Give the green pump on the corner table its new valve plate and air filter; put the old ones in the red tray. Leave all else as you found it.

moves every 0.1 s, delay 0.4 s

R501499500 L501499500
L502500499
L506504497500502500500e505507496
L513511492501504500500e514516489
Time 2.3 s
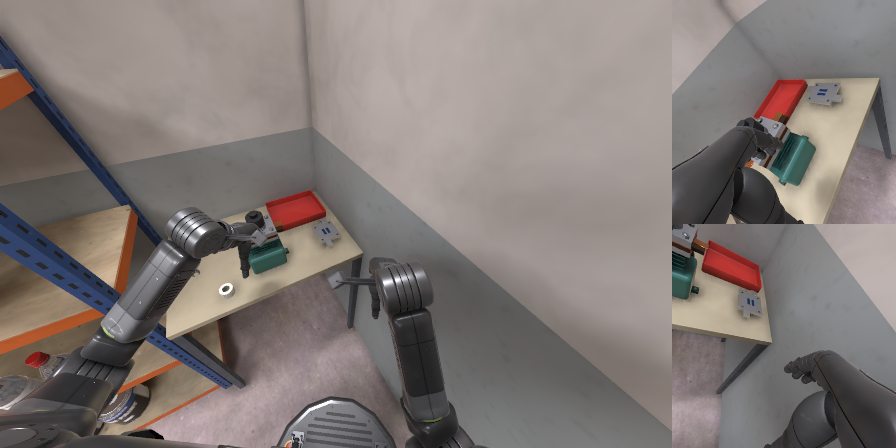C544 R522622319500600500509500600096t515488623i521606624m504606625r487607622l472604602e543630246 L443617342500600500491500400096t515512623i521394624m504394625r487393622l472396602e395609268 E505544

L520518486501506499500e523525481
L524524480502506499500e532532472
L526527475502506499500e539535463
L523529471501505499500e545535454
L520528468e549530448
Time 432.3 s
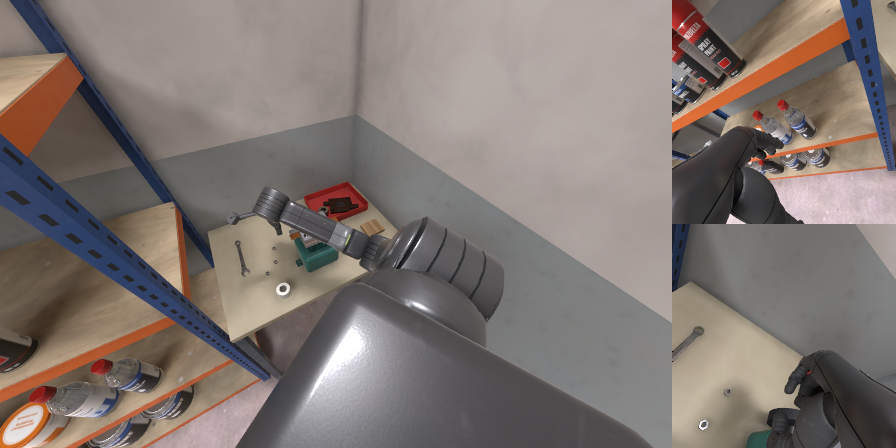C547 R448638374505600503474498596013t517528606i517567608m506543574r490540566l478539560e525615327 L400640230500600500580500441096t515512623i521394624m504394625r487393622l472396602e469630170 E442547

R484533508499510502500
R485545508
R490551505e492503494
R496550502e497503494
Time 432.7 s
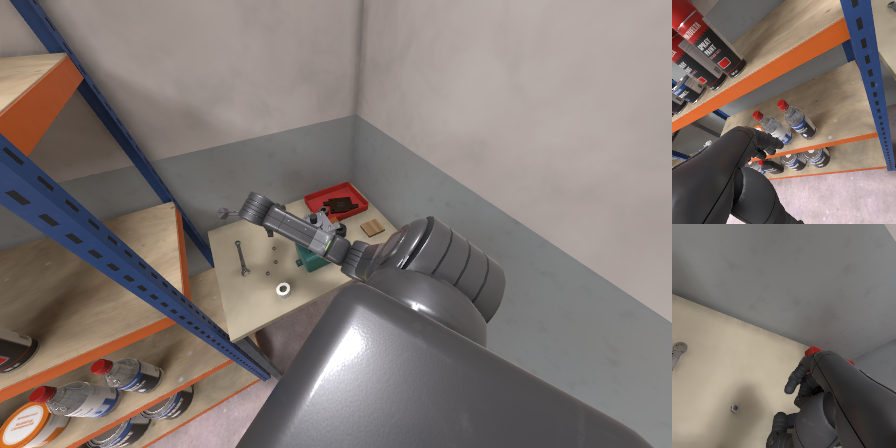C547 R442645378501600501498499600013t517528606i517567608m506543574r490540566l478539560e513617324 L400640230500600500580500441096t515512623i521394624m504394625r487393622l472396602e469630170 E442547

R500540500
R500527499
R500513499
R500504499
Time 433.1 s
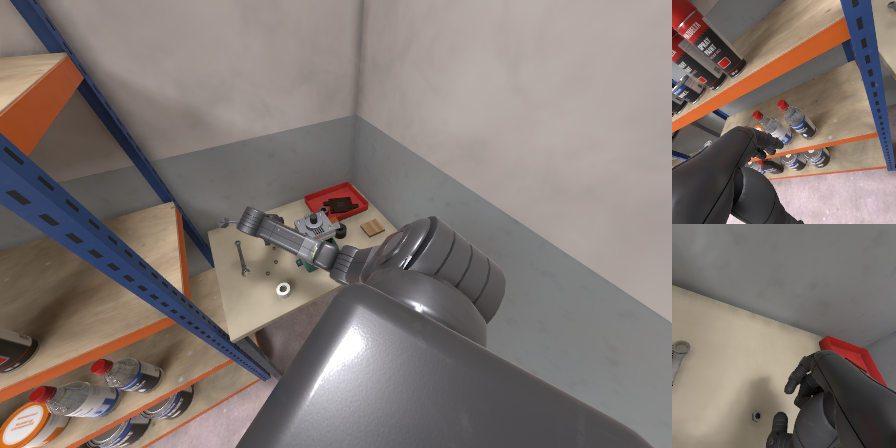C547 R438664380500600500501500600013t517528606i517567608m506543574r490540566l478539560e509618321 L400640230500600500580500441096t515512623i521394624m504394625r487393622l472396602e470630170 E442547

hold
hold
hold
hold
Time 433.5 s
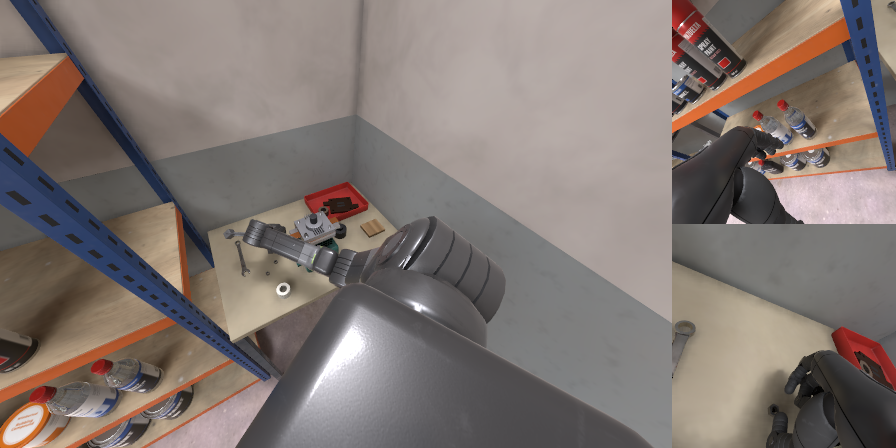C547 R438671380500600500501500600013t517528606i517567608m506543574r490540566l478539560e509619319 L400641230500600500580500441096t515512623i521394624m504394625r487393622l472396602e470630170 E442547

R500499500
R501499500
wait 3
R499505499500502500500
R499511499500504500500
R499513498
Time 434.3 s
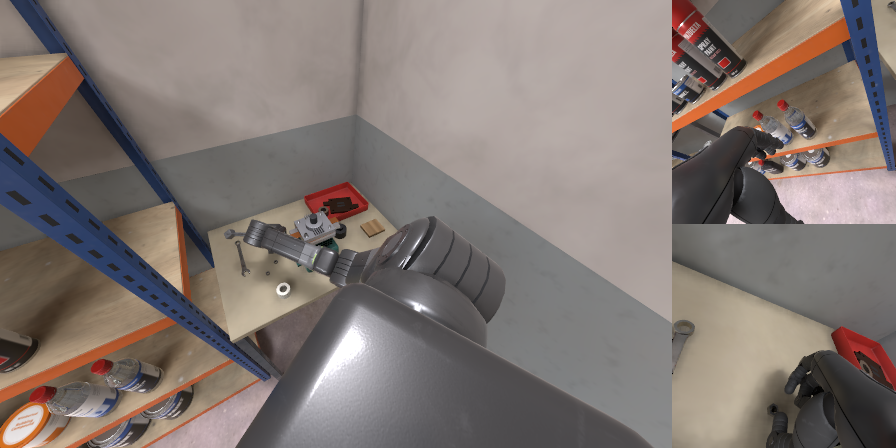C547 R438671380500600500501500600013t517528606i517567608m506543574r490540566l478539560e509619319 L400641230500600500580500441096t515512623i521394624m504394625r487393622l472396602e469630170 E442547

R499510499
R500506499
hold
hold
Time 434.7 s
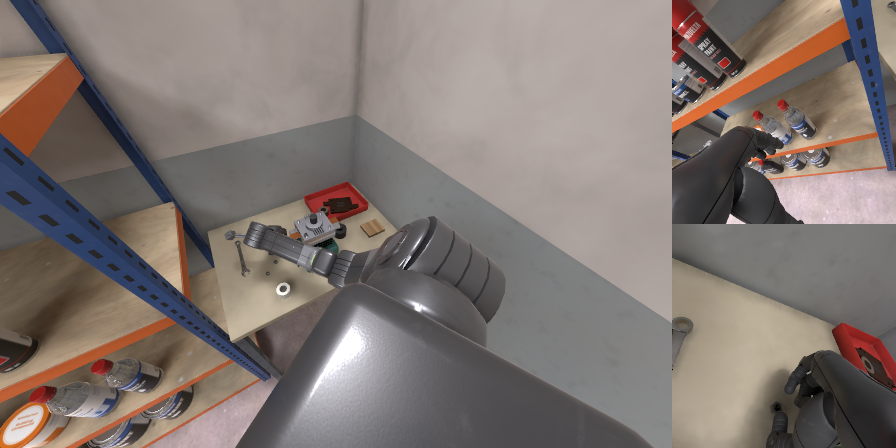C547 R438675380500600500505500600013t517528606i517567608m506543574r490540566l478539560e507619319 L400641230500600500580500441096t515512623i521394624m504394625r487393622l472396602e470630170 E442547

hold
hold
hold
R499500500t500503500i500497500
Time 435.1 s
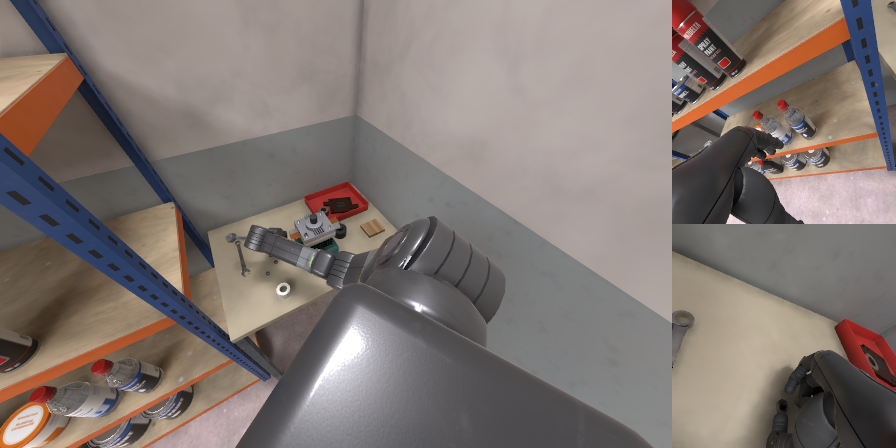C547 R438677380500600500505500600013t517528606i517567608m507543574r490540566l478539560e507619318 L400641230500600500580500441096t515512623i521394624m504394625r487393622l472396602e469630170 E442547

Rt500505500i501495500
hold
Ri501495500
Ri500495500
Rt500501500i500495500
Rt500502500i500495500
R500500499i500497500
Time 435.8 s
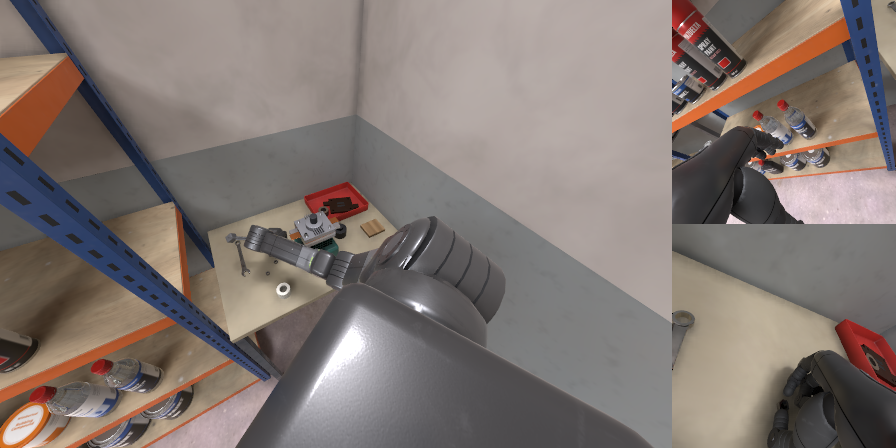C547 R438677380500600500505500600006t518532606i518562608m507543574r490540566l478539560e507619318 L400641230500600500580500441096t515512623i521394624m504394625r487393622l472396602e470630170 E442547

Rt500501499i500498499m500500499l501500499
R501501499t501503498i501497497m500500497r500500497l501500497
R500501500
R500501500t500504499i501495498m500500497r500500497
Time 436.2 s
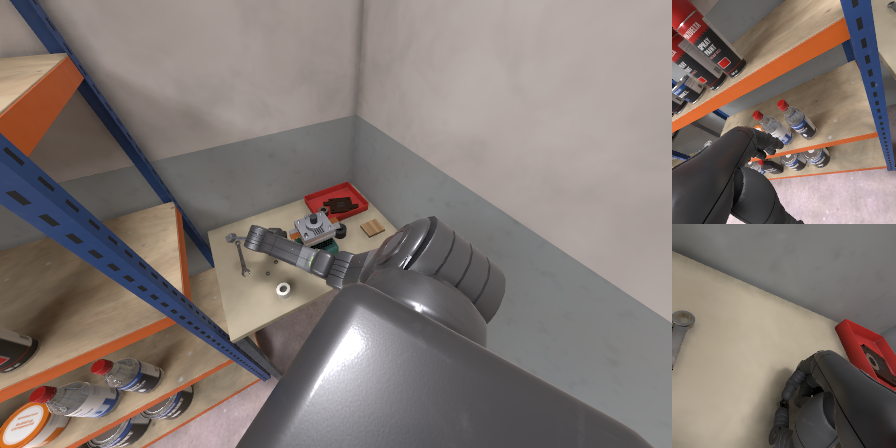C547 R438677380500600500505500600003t517533607i518557609m507543574r490540566l478539560e507619318 L400641230500600500580500441096t515512623i521394624m504394625r487393622l472396602e469630170 E442547

Rm500500497r500500497l501500497
Rm500500497
Rm500500497r500500497
Rm500500497r500501497l500501498
